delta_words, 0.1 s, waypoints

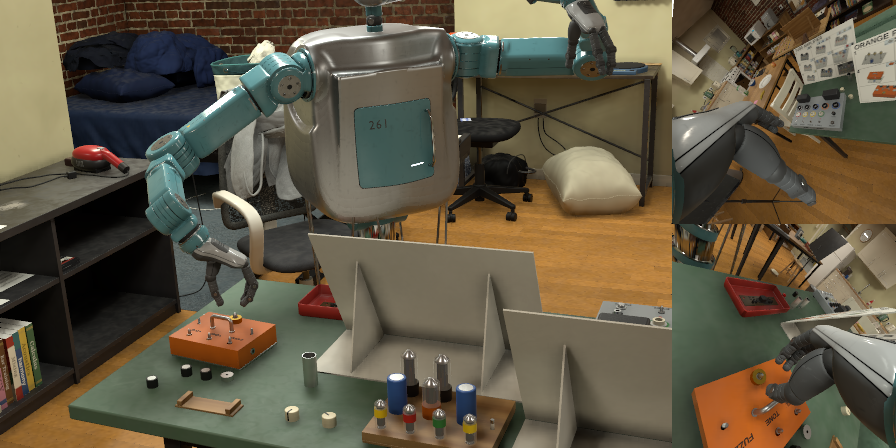R -253 705 1718, -1 100 0, 100 1 4, 32, tips 15 23 125, 24 70 125, 6 70 126. L 515 315 1960, 0 100 0, -41 0 91, 96, tips 15 12 123, 21 -106 124, 4 -106 125. Base. Camera 807, -2 31 95, 100 6 0

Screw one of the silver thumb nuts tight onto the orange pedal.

R left 3 up 4 near 42 cw 42 close 1t500500500i500500500m500499499 L away 1 tipaway 0 B500500500
